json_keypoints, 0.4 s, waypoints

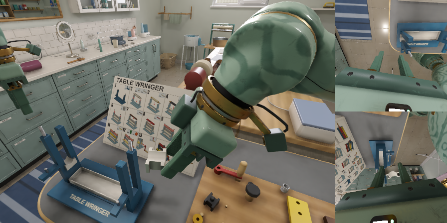R 374 37 297, -2 49 -87, -100 -4 0, 37. L 502 459 287, -2 1 -100, -45 -89 0, 41. Base. Head 8 33. Camera 186 15 519, 83 12 -55, 15 -99 0
{"right": {"points": [377.1, -21.4, 401.4, 402.5, 38.3, 296.5, 345.9, 35.8, 296.7]}, "left": {"points": [503.9, 458.4, 407.4, 488.1, 431.8, 287.5, 515.9, 486.2, 287.4]}, "base": [0.0, 0.0, 0.000], "head": [0.147, 0.578]}

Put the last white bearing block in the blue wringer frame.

{"right": {"points": [376.9, -23.2, 401.2, 397.4, 36.4, 296.4, 350.6, 34.2, 296.5]}, "left": {"points": [502.2, 456.6, 408.1, 486.6, 430.2, 288.2, 514.3, 484.6, 288.1]}, "base": [8.0, 24.1, -0.038], "head": [0.143, 0.576]}
